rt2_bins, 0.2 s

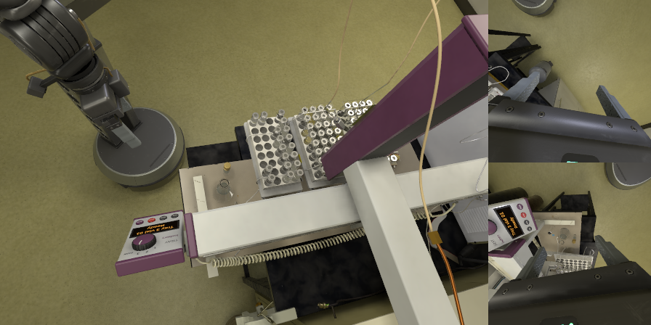R 497 -209 1274, 27 6 -96, -80 56 -19, 93. L 498 538 1287, 0 0 -100, 0 100 0, 110. Camera 794 -339 1769, -10 37 -92, 83 54 12

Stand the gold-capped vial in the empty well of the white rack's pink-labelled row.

0 136 139 112 111 110 182 49 128 128 128 128 128 128 0
